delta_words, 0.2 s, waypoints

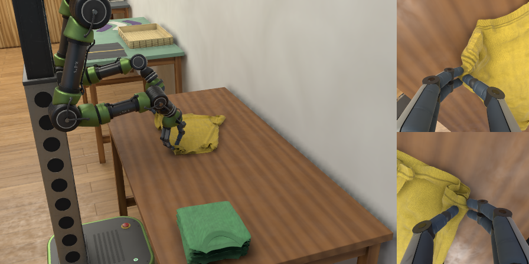R -123 840 1645, 0 100 -1, -73 0 -68, 14, tips 0 -16 145, 12 16 146, -12 14 146. L -215 805 1933, 0 100 0, 94 0 -34, 0, tips 0 7 146, 12 -7 148, -12 -7 147. Base. Camera 876, -1 43 90, 100 3 0

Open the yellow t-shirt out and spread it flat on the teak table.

R right 3 up 1 away 3 close 7t500504500i500496500m500496500 L right 0t500483491i500515493m500513494 B500500500
